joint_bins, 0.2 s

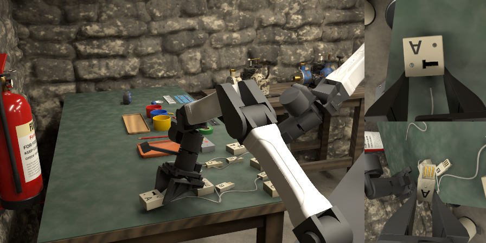R joints 57 4 125 4 114 -66, 372 -10 959, 71 34 -62, -58 -22 -78, 25. L joints 22 53 62 66 113 -91, 539 217 852, 13 37 -92, 92 -39 -3, 54. Camera -67 871 1357, 59 -74 -31, -79 -62 -3

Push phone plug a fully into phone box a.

138 137 128 102 138 129 49 124 123 107 151 103 149 167
